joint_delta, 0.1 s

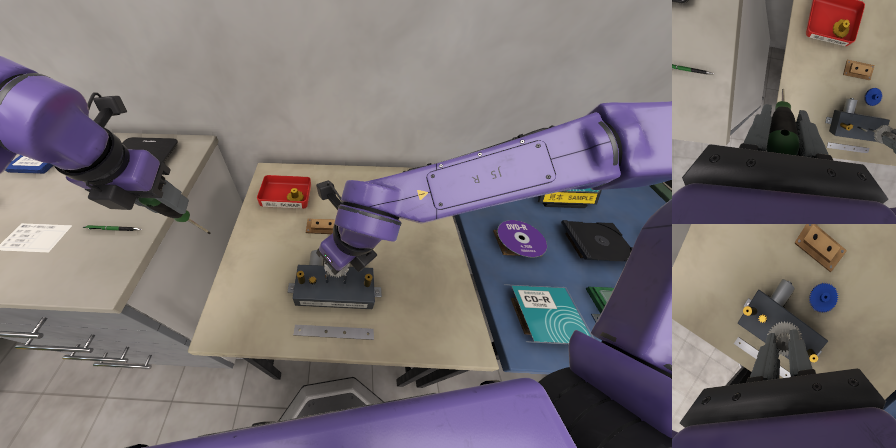R joints 136 36 62 133 85 68 36, 371 -49 140, 24 16 -96, 57 -82 1, 18. L joints 153 60 51 119 83 94 11, 460 235 254, 30 -6 -95, -20 -98 0, 35. Torso joints 666. Base. Head -8 52. Camera 125 -10 575, 61 -9 -79, -15 -99 0

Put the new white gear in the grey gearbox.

R467448503483472469566482 L500499501500501500501490 B500500500
